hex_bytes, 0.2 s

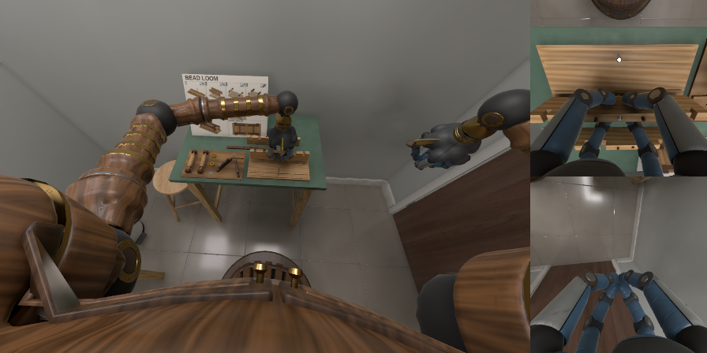R 566 515 387, 19 95 25, 71 -31 64, 5, tips 0 -13 178, 11 0 179, 0 12 178, -12 0 178. L 68 671 536, -2 100 0, -75 -1 -66, 24, tips 0 23 177, 22 1 177, 0 -21 177, -21 0 177. Base. Camera 733, 0 85 52, 100 0 0

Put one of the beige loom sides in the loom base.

800800800800800800FFF80080080080080080080080080080080080080A7FD826800800800F4C800800800800800800800800800800800800800800800
